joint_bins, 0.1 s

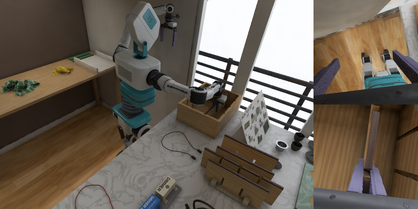R joints 24 100 -34 111 93 -58 6, 419 -477 81, 32 5 -95, 17 -98 0, 10. L joints 149 12 -121 65 147 -105 44, 429 96 434, 0 0 -100, 0 -100 0, 128. Torso joints 398. Base. Camera -735 -1066 982, 55 60 -59, 75 -66 4

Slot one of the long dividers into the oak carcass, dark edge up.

128 128 128 128 128 128 128 68 128 128 128 128 128 128 128 255 128 128 128 128
